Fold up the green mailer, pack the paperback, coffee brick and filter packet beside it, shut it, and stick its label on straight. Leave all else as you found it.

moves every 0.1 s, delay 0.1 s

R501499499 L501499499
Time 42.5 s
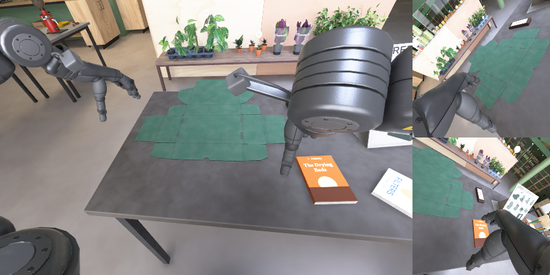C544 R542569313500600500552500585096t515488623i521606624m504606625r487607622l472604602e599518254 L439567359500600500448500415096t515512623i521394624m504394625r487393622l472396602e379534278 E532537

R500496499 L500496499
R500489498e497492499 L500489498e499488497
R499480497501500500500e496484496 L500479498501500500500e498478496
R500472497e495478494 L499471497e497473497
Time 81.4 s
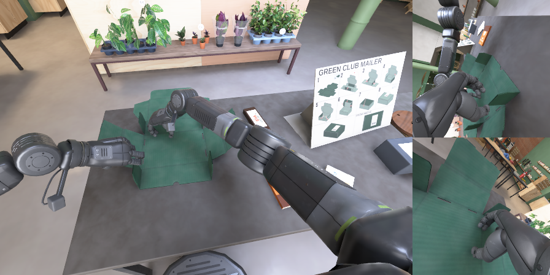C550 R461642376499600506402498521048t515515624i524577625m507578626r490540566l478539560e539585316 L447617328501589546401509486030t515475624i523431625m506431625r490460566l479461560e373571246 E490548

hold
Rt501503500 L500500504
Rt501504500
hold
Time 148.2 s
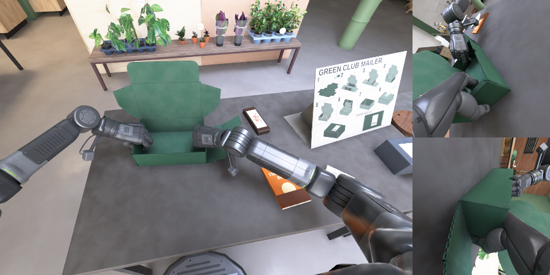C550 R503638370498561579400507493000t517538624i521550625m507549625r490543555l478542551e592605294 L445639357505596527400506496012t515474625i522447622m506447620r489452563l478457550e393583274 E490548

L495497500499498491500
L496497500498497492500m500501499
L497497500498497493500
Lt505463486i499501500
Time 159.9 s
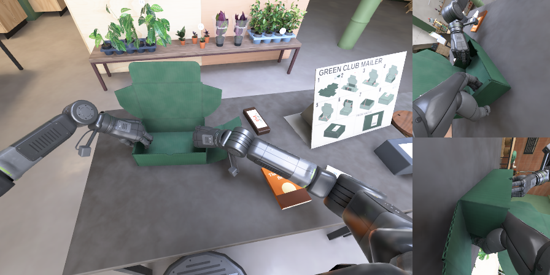C550 R503638370498561579400506493000t517536624i523551625m504549625r490543555l478542551e593605294 L443635357499596526400500495032t515477625i524430625m506430625r490459563l478461558e392580275 E490548

R501489492499501503500t500499500i500502500m500502500 L500510499
R501477484497502506500t500495500i500507500m501508500r500499502l500499501 Lr500500507l501500501
R501469479496502508500t499490500i500513501m501514501r500499504
R503468478494502508500t498486499i500516500m501516500r500498507l500499504 Lr500500508
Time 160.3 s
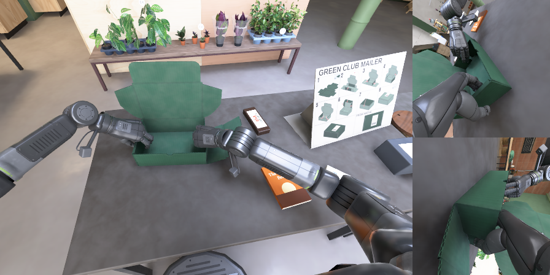C550 R503636368497562578400504493003t517534625i523553625m504552625r490543555l478542551e594605293 L444635357499596527400501495033t515477625i524430625m506429626r490460563l478461559e392580275 E490548

R507469479490501505500t498484500i500517500m501517501r500500505l501499503 Lr500499508
R513467481485500502500t499483500i500516500m501518500r500499503l501499506
R518465484480500499500t499489500i500514500m501514500r500500502
R521468486478499497500t500495500r500500502l501499504 Lr499498508
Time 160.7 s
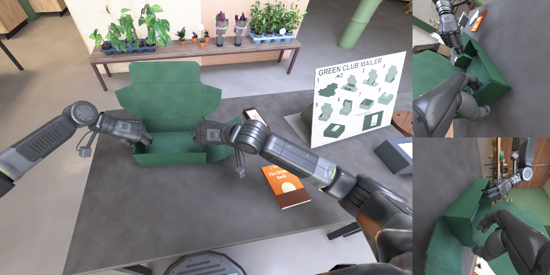C550 R506622359493571570400495495042t515516625i523574626m506574626r490541562l478540555e600601294 L443635357499596528400501495033t515477625i524430625m506429626r490461565l479461560e392580275 E490548

R515479491484499497500r500500502l500500502
R507491496r500500502
Rl500500501
Rr500499501 Lr500497508
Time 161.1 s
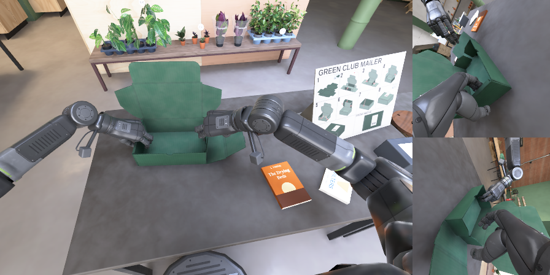C550 R511614354495584554400497495056t515511624i523582626m507582625r490541564l479539559e604592298 L443635357499596528400501495033t515477625i524430625m506429626r490461565l479461560e392580275 E490548

Rr500499501
hold
Lr500497508
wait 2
R521500506496500499500
R541500511492500499500 Lr499498508
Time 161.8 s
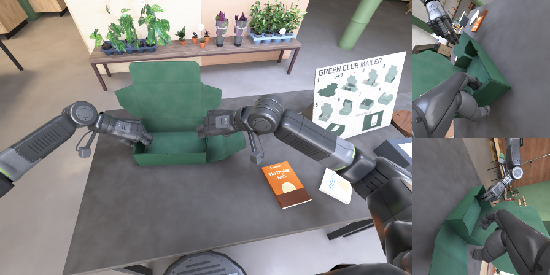C550 R512614354495584553400497496056t515511625i523582626m507582625r490540566l479539560e604592298 L443635357500596528400501495033t515477625i524430625m506429626r491460565l479461560e392580275 E490548

R556499515489500499500
R555499513489500499500
R555499513489500498500
R553499513489500498500
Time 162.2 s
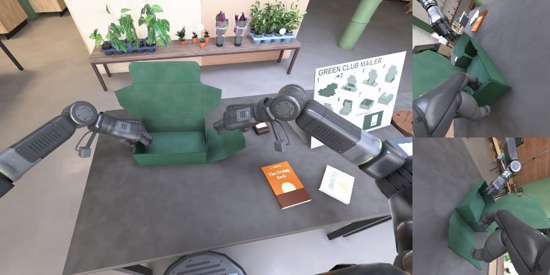C550 R529614357496590543400498496056t515511625i523582626m507582625r490540566l479539560e614585294 L443635357500596528400501495033t515477625i524430625m506429626r490460566l479461560e392580275 E490548

R550501512489500498500
R546505511490500498500
R534518508493500498500
R520532505496500499500
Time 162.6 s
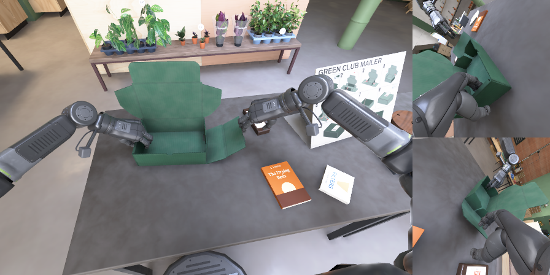C550 R549615361498595530400500496056t515511625i523582626m507582625r490540566l479539560e620580291 L443635357500596528400501495033t515477625i524430625m506429626r490460566l479461560e392580275 E490548

R508543502
R500543502
R484524501
R468503499
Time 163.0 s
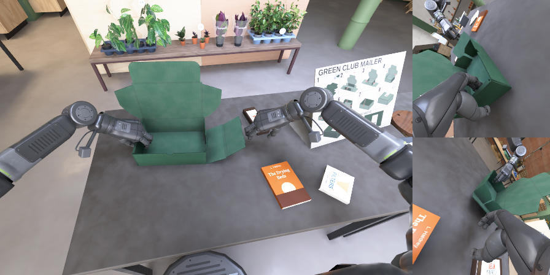C550 R555629362499596526400500496056t515511625i523582626m507582625r490540566l479539560e619583289 L443635357500596528400501495033t515477625i524430625m506429626r490460566l479461560e391580275 E490548

R461487499
R463485499m499502500
R465479499
R465473499m500502500
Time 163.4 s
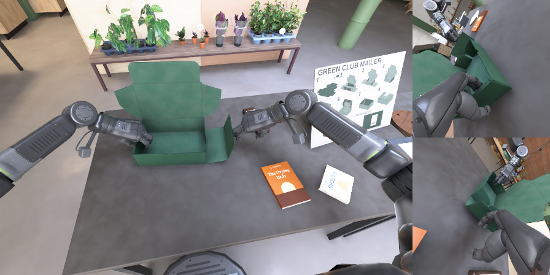C550 R544628362498596527400499496055t515511625i523582626m506581625r490540566l479539560e614586293 L443635357499596528400501495033t515477625i524430625m506429626r490460566l479461560e391580275 E490548

R464471499 Lr500499507
R465473500
R467478500
R466484500
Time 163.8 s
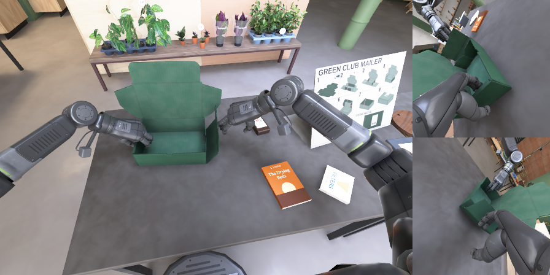C550 R530617361499596526400500496056t515511625i523582626m506583625r490540566l479539560e607586300 L443635357499596528400501495033t515477625i524430625m506429626r490460566l479461560e392580275 E490548

R460491499
R455496499
R455504499
R461512499
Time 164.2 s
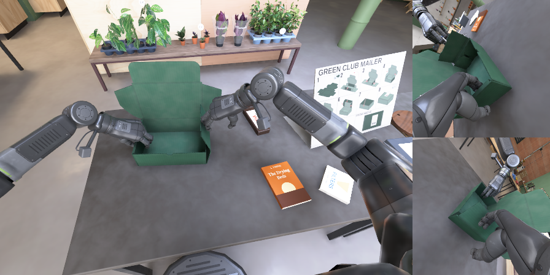C550 R515613360499596526400500496056t515511625i523582626m506583625r490540566l479539560e597586307 L443635357499596528400501495033t515477625i524430625m506429626r490460566l479461560e392580275 E490548

R468522499
R475529499i501503500m500499500
R483534500m500499500
R491535500i501506500
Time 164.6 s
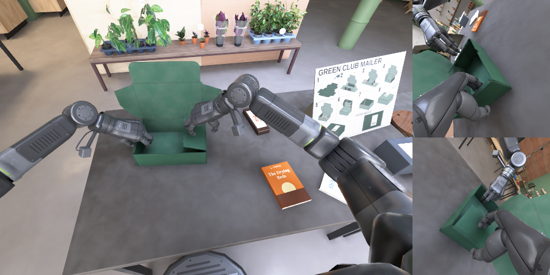C550 R502620360499597526400500496055t515511625i523578625m506583625r490540566l479539560e588590310 L443635357499596528400501495033t515477625i524430625m506429626r490460566l479461560e392580275 E490548

R497533500
R500528501i501503500
R501517501
Ri501500500
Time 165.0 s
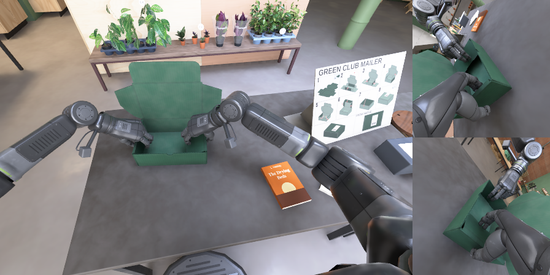C550 R499632360499596526400500496057t515511625i524584625m506582625r490540566l479539560e585595307 L444635357499596528400501495033t515477625i524430625m506429626r490460566l479461560e392580275 E490548

Ri500499500
Ri500498500 Lr499499507
hold
R501501501500500498500t500505500i499500500m500495500
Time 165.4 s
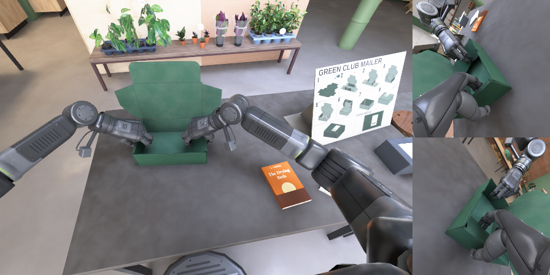C550 R499634360499596526400500496057t515511625i524584625m506582625r490540566l479539560e586596307 L444635357499596528400501495033t515477625i524430625m506429626r490460566l479461560e392580275 E490548

R501501501500500494500i500501500
R502500501500500493500m500495500
R504500501500500495500t500500499i500499500m500499500 Lr500499507
R506500501t500506499i500495500m500496499r500500499l500500499
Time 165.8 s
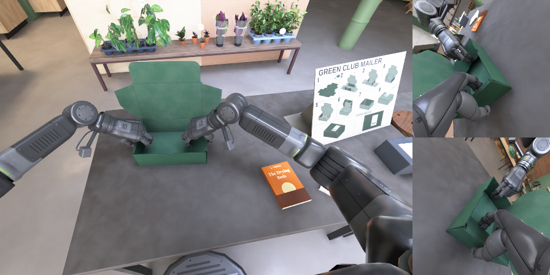C550 R500634360504596526400506496053t515514625i524584625m506580625r490540566l479539560e584595308 L444635357499596528400501495033t515477625i524430625m506429626r489460566l479461560e392580275 E490548

R507500501r500501498l500500498
R506500501500500501500 Lr501499507
R507500501500500502500r500500498l501501498
R507500501500500504500r500500499
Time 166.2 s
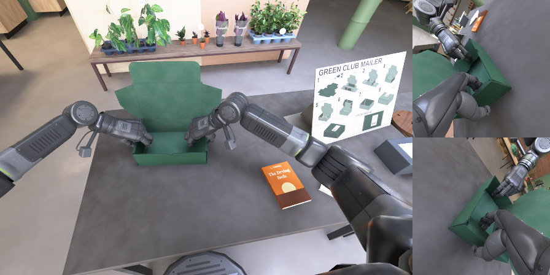C550 R501634360506596527400507496046t515519624i524582625m506579625r490541564l478539558e586595308 L444635357499596528400501495033t515477625i524430625m506429626r490460566l479461560e392580275 E490548

R507500501500500505500
Rt500503500i499495500m500495500r500500499 Lr499500506
hold
Rt500503500
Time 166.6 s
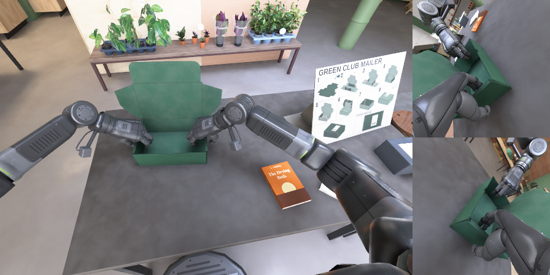C550 R503634360501596527400502496045t515520624i524582625m506579625r490541563l479540557e589595306 L444635357499596528400501495033t515477625i524430625m506429626r491460566l479461560e392580275 E490548

Rt500503500i500495500m500494499 L500500501500500500500
Rt500503500i500495500
Rm500494499 Lr500499505
Rt500503499i500496499m500495499 Lr500500503
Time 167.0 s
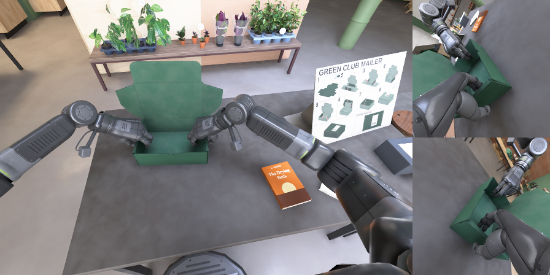C550 R504634360501596527400502496037t516524624i523577626m506574625r490540562l479540557e589595305 L444634357500596529400501495033t515477625i524430625m506429626r490460570l479461560e392580274 E490548

Ri500496499
R500499499500500498500t500503499m500495499 L500504499r500500502
R498499499500501494500t500502500i500497500 L500506499
R498498499500501491500 L500509499r500500501
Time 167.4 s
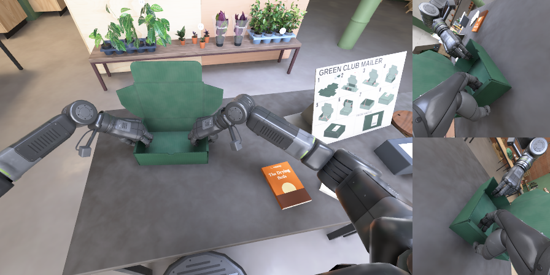C550 R504634360501596527400502496033t516526623i524575625m506573625r490540562l479540557e589595306 L444634357500596529400501495033t515477625i524430625m506429626r490461570l479461560e392580274 E490548

Rt500503500i500497500 L499511498r500499500
Rt500506499i500497500m500496500l500500499 L498512498r500499500
R501500500499500501500t500507499i500496500m500495500 L498512498r500499500
R502500500499500502500t500508498i500495499m500494499r500501499
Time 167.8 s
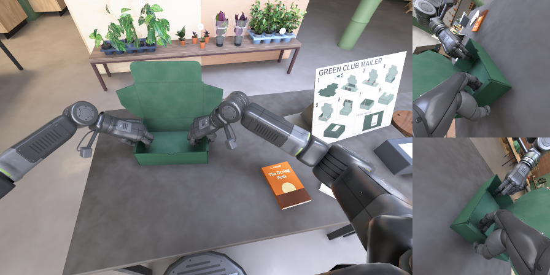C550 R503634360509596527401510497031t516526624i524574625m506571625r490540562l479540557e586594308 L444634358500596530400502495033t515477625i524430625m506429626r490460566l479461560e392581275 E490548

R502500500500500503500t501509498i499494499m500493498l500500499
R501499500t501510498i499494499m499492498r499501498 L497510497
Rt501510498l500500499
Rt501511497i500495499m500493498l500500499
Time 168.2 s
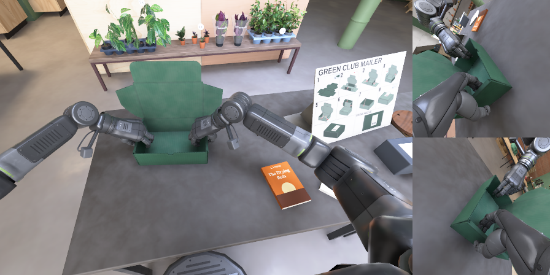C550 R504634360506596526400507497024t515530623i523570625m506568625r490541561l479540555e587594307 L444635358500596530400501495033t515477625i524430625m506429626r490459564l479461560e392581275 E490548

Rt501513497i500495499m500493498r500500498l500501498 Lr500501504
Rt502514496i500494499m500493498r500501498
Rt502515495m500492497r500501498l500501498
Rt502516495i499494499m500492497 Lr500501505
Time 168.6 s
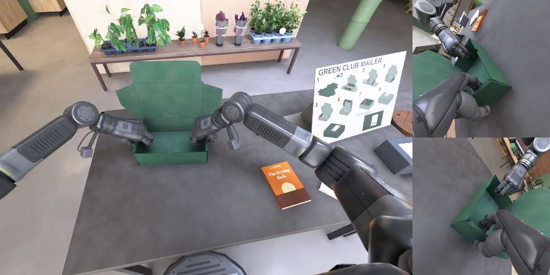C550 R504634360506596526400507497018t516532623i523566624m506565624r490542559l478541554e587594307 L444635358500596530400501495033t515477625i524430625m506429626r490459564l479461560e392581275 E490548

Rt502517494i499494499
R498499499500500501500t502518494m499491497
R499499499500500504500t502520493i500493499
R501499499499500507500t502521492i499493498m499490496r500500499 Lr500500505
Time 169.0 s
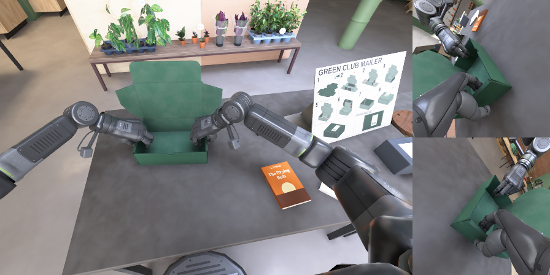C550 R504634360505596526400507497016t516533623i523565625m506563624r490542558l478541553e587594307 L444635358500596530400501495033t515477625i524430625m506429626r490460565l479461560e392581275 E490548

R502500500499500509500t502523492i499492498m500489496
R502500500500500510500i499491497 Lr501501506
R502500500500500510500t502517494i500493498m500490496r500501499l500500499
R501499500500500509500t502519493i499492497m499488495
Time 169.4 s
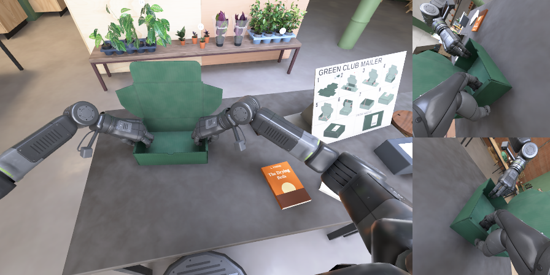C550 R505634360494596526400494497015t515535623i523565625m507564625r490542557l478541552e590596304 L444635358500595530400501495033t515477625i524430625m506429626r490460565l479461560e392581275 E490548

Rt502516494i499492498m499489495r500501499 Lr500500505
R500499500
R499499500500500501500i499493498r500500499
hold
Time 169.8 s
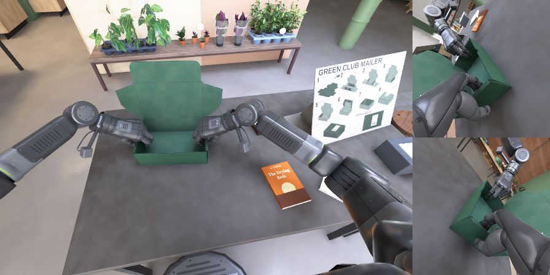C550 R505633360488596526401488496015t515535623i523565625m506564625r490543557l478541551e592597302 L444635358500595530400501495033t515477625i524430625m506429626r491461566l479461560e392581275 E490548

Lr499499505
hold
R499500500500500498500t503516495
R500500500500500497500
R500499500500500495500 Lr500499504
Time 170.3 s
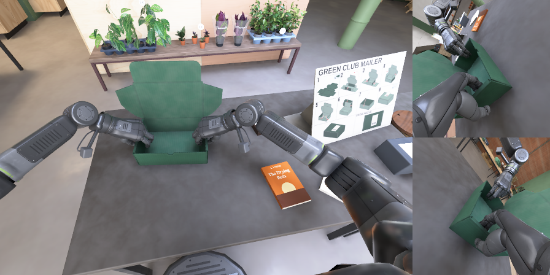C550 R505633360487596526401488497015t515535623i523565625m506564625r490543556l478541551e592597302 L444635358500595530400502495033t515477625i524430625m506429626r490460566l479461560e392581275 E490548

R500499500500500493500
R500499500500500492500i499492498m499488495
R500500500500500492500t503519493i499490497m499486494
R501500500500500493500t503522491i499488497m499485493
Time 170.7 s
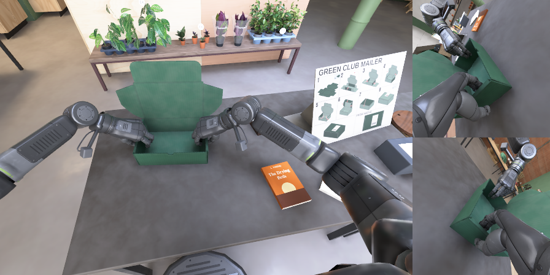C550 R505633360496597526400496496015t516535623i523566625m506564625r490543556l478541551e591596304 L444635358500595530400502495033t515477625i524430625m506429626r490460566l479461560e392581275 E490548

R501501500500500493500t503524489i499488496m499484492 Lr500500505
Rm499484493
Lr500501504
hold
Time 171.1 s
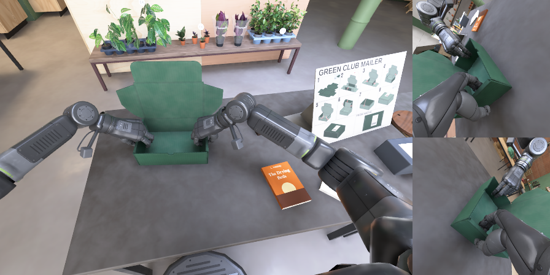C550 R505633360503597526400504496015t516535623i523565625m506564625r490543556l478541551e589594306 L444635358500595530400502495033t515477625i524430625m506429626r490460566l479461560e392581275 E490548

hold
R499502500506500492500t502516494i499493498m500490496
R495503499512499485500t500504499i500498500m500497499
R493504498515498481500t500499500i500501500m500501500
R493505498514498482500i500502500m500502500
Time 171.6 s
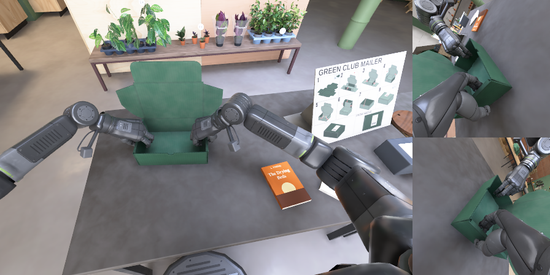C550 R504634360510594533401513496016t516532624i523565624m506563625r490543556l478541551e587594307 L444635358500595530400501495033t515477625i524430625m506429626r490460566l479461560e392581275 E490548

R495505498510498484500t499501499i500503500m500504500
R498503499506499488500t500501499i500503500m500504500
R499502500502499493500t500496499i500506500m500505500r500499502l500500501
Rt499495500i500507501m500504501r500500504l501499504
